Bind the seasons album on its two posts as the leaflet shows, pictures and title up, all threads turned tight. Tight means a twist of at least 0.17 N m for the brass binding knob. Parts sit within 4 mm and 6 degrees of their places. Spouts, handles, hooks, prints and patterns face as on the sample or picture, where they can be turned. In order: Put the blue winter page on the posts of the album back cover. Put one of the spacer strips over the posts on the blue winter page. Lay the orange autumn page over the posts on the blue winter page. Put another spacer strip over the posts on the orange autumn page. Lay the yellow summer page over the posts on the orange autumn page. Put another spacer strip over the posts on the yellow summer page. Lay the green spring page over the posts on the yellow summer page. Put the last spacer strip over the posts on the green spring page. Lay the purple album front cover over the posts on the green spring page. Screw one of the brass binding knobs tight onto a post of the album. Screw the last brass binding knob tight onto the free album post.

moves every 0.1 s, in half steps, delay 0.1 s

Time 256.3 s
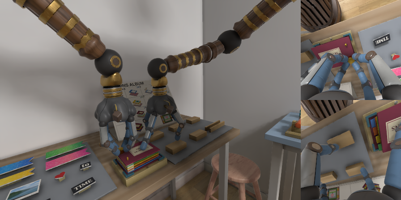C511 R510568394502600504415500553105t500437679i653500650m500562679r354500658e601471432 L471561359500600500438500422018t500519678i517491676m500482676r481500677e428416301

Ri502500496 L502498498500592500500e500502502
Ri502500496 L504498498500592500500e498496504
Ri502500496 L504498498502592500500i491503495r510501494e500498506
Ri502500496 L502498498500592500500e498496502
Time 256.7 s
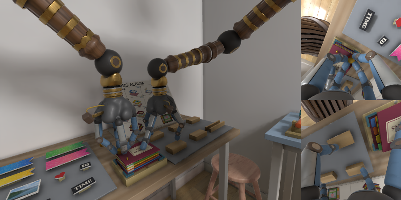C511 R510568394502600504415500553105t500437679i653500650m500562679r354500658e601471432 L471562359500600500402500482018t500520678i516491676m500482676r481501677e428416302

Ri502500496 L502496498500592500500e500500500
Ri502499496 L504498500500592500500i496503498m502506497r512501494e498498502
Ri502499496 L506498504502594498500t500489494i495508497m502510494r516498492e500502502
Ri502499496 L510500508502596498500e500506504
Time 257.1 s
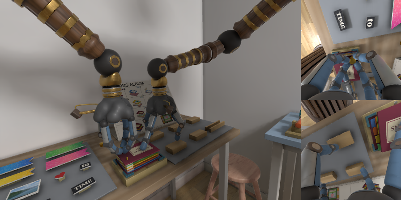C511 R510568393502600504415500553105t500437679i652500651m500562679r354500658e601471432 L470561358500600499413500549018t500519678i512494674m499482677r477504679e428415301

Ri503500496 L506500504502596500500t500492496i493506497r513496494e500502506
L506500502502594498500i493504497m498510495e500500506
Ri503500496 L506500502502594498500i493504497e500502500
L508500502502594498500r512497494e500504498
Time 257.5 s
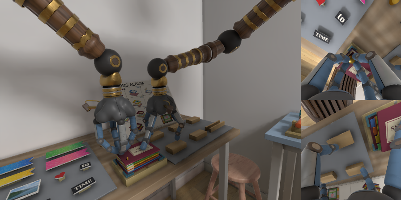C511 R510568393502600503415500553105t500437679i653500651m500562679r354500658e601471432 L470561359500600499468501595018t500519678i513495674m501482676r479503678e428415302

Ri502500496 L508500500502592500500e500502502
Ri502500496 L508500500500592500500e500506502
Ri502501496 L510500500500586498500e500504504
Ri502501496 L510500498500554498500t501493496i492504496m498511494e500504500
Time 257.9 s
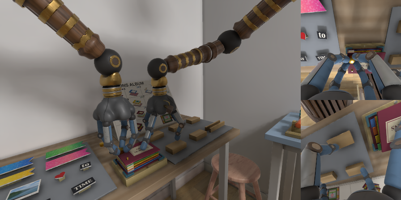C511 R510568394502600503415500553105t500437679i653500650m500562679r354500658e601471432 L470561359499600499538501593018t500519678i513494674m500482677r479503678e428415302

Ri502500496 Le500504502
Ri502500496
Ri502500496
Ri502500496 Lt501495497i494503497m499509495r509497496
